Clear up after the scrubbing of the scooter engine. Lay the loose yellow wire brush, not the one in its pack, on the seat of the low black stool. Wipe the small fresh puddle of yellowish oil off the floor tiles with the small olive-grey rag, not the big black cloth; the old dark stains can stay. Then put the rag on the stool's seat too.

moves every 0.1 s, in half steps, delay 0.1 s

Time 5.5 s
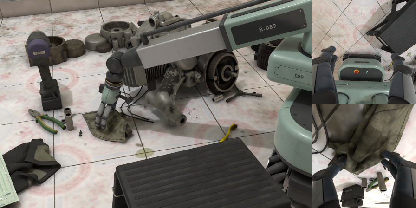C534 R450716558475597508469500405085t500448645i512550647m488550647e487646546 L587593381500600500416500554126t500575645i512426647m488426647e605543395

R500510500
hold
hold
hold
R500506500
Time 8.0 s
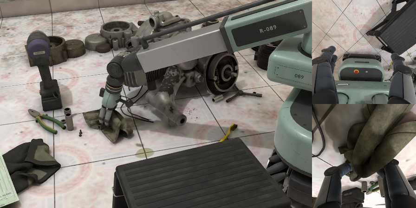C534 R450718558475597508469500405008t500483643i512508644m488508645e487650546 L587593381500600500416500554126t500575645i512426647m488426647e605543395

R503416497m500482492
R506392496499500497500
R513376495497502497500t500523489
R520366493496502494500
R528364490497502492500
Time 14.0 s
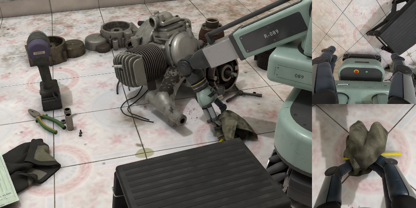C534 R556713543550581469446500416007t500484643i512507644m488508645e543650551 L587593381500600500416500554126t500575645i512426647m488426647e605543395

hold
hold
hold
hold
R491504505501498503500
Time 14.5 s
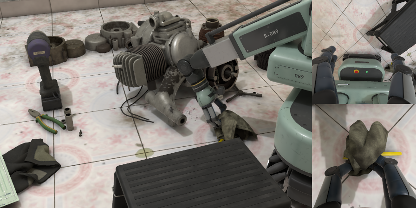C534 R556713543550581469446500416007t500484643i512507644m488508645e543650551 L587593381500600500416500554126t500575645i512426647m488426647e605543395

R481508509502498505500
R472512516503498508500
R466510519507500509500
R465508522508500512500
R466504520508500512500
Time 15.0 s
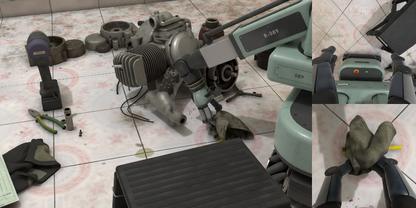C534 R551715546546584471447500415007t500484643i512507644m488508645e541651552 L587593381500600500416500554126t500575645i512426647m488426647e605543395

R468500519508500512500
R472498516506500511500
R483498510505500509500
R491498505
hold
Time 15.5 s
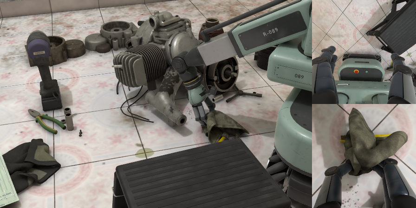C534 R546716549540588475447500415007t500484643i512507644m488508645e539649553 L587593381500600500416500554126t500575645i512426647m488426647e605543395

hold
hold
R500480500
R502460501
R505436498501502498500
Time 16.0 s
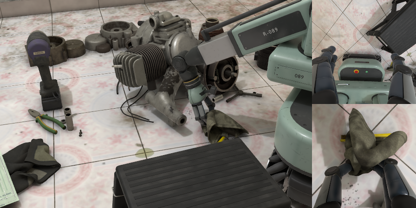C534 R545715549540588475447500415007t500484643i512507644m488508645e539648553 L587593381500600500416500554126t500575645i512426647m488426647e605543395

R512418496502502496500
R525404493501504492500
R541398491503506488500
R559404488503510482500
R573418485505512476500
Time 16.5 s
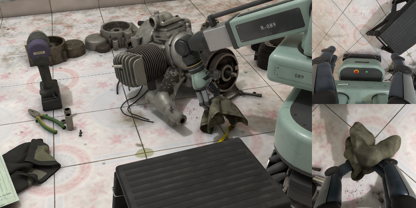C534 R550698548543587475445503416007t500484643i512507644m488508645e542635552 L587593381500600500416500554126t500575645i512426647m488426647e605543395

R581436482506514474500
R581452482506514474500
R574462483505512476500
R562468487507514479500
R541476491517524481500
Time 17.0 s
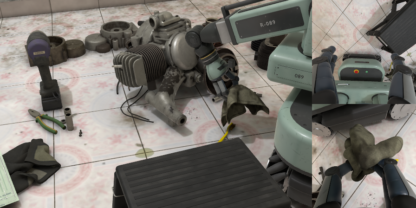C534 R567685544555579473439516423007t500483643i512507644m488508645e553626548 L587593381500600500416500554126t500575645i512426647m488426647e605543395

R519486495530542480500
R507494499547566474500
R503498499562586469500
R500498500573600465500t500523489
R500498500580608464500
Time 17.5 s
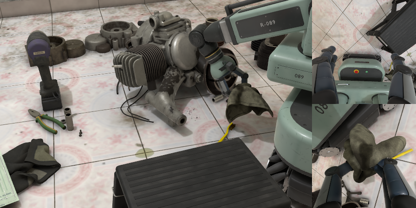C534 R570684544557578473420544459006t500484643i512506644m488508645e554626547 L587593381500600500416500554126t500575645i512426647m488426647e605543395

R500498500582612463500
R500498500585612462500
R500498500585612462500
R500498500583614461500
R500498500584614463500
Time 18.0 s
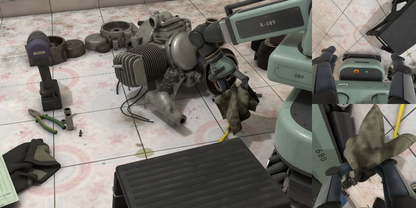C534 R570684544557578474440561551006t500485643i512506644m488508645e554626547 L587593381500600500416500554126t500575645i512426647m488426647e605543395

R500498500584614463500
R500498500582612463500i500485493
R500498500579606466500m500480490
R500498500569594470500
R500498500558578474500t500522489
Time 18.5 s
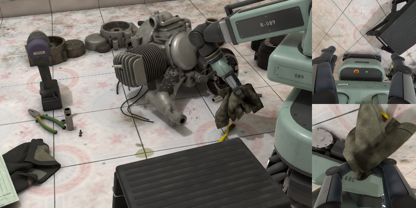C534 R570684544557578474515522596004t500485643i512505644m488508645e554626547 L587593381500600500416500554126t500575645i512426647m488426647e605543395

R500498500545562480500
R500498500533546483500
R501498498521528491500i500486493
R501498498510514496500
hold
